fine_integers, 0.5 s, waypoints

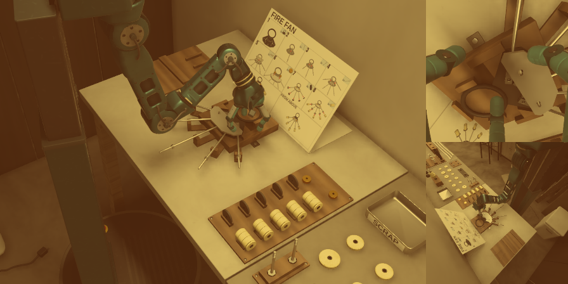R 424 15 94, -1 0 -100, -74 67 1, 75, tips 0 -46 153, 39 23 153, -40 23 153. Base. Camera -40 -1200 1324, 20 67 -71, 96 -27 1
42445,1525,9428,12735,-28620,-129,7528,0,-4631,15272,3932,2270,15283,-3992,2305,15264,0,0,0

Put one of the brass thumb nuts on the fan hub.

50360,-10589,9483,12885,-28620,-72,4111,0,-2881,15075,2302,1333,15090,-2466,1370,15071,-5,-1,-6
